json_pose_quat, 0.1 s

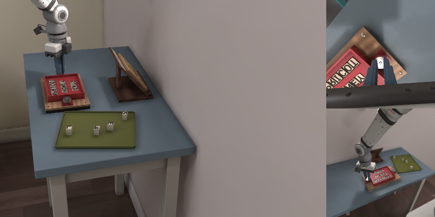R 462 279 913, 0 0 -100, 60 80 0, 11. Base. Camera 368 -1226 1596, 28 82 -49, 95 -30 5
{"arm": {"position": [0.462, 0.279, 0.913], "rotation": [0.001, 0.317, 0.948, 0.001], "gripper": 0.011}, "base": [0.000, 0.000, 0.000]}

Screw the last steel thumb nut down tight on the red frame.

{"arm": {"position": [0.462, 0.279, 0.905], "rotation": [0.001, 0.555, 0.832, 0.000]}}
